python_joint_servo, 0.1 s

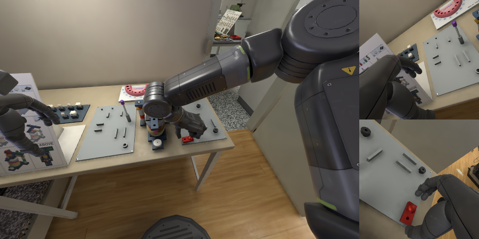R joints 133 13 -122 106 108 -97 166, 441 -122 867, 0 0 -100, 5 -100 0, 59, tips 15 10 125, 24 83 125, 6 84 126, -10 41 66, -21 39 59. L joints 147 66 -100 135 89 -92 76, 393 248 1013, 1 0 -100, -99 -17 -1, 74, tips 15 -2 124, 24 -91 126, 7 -92 125, -10 -40 66, -21 -39 59. Torso joints 169. Base. Camera 171 -16 1249, 67 -16 -72, -20 -98 4
right.servo_j([2.316, 0.219, -2.133, 1.852, 1.878, -1.694, 2.905])
right.gripper.move(0.059)
right.move_thumb(0.015, 0.010, 0.125)
right.move_index(0.024, 0.083, 0.125)
right.move_middle(0.006, 0.084, 0.126)
right.move_ring(-0.010, 0.041, 0.066)
right.move_little(-0.021, 0.039, 0.059)
left.servo_j([2.558, 1.161, -1.737, 2.350, 1.559, -1.606, 1.320])
left.gripper.move(0.074)
left.move_thumb(0.015, -0.002, 0.124)
left.move_index(0.024, -0.091, 0.126)
left.move_middle(0.007, -0.092, 0.125)
left.move_ring(-0.010, -0.040, 0.066)
left.move_little(-0.021, -0.039, 0.059)
torso.move(0.169)
base.move(0.000, 0.000, 0.000)

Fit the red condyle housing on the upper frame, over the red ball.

right.servo_j([2.289, 0.211, -2.146, 1.855, 1.858, -1.675, 2.923])
left.gripper.move(0.075)
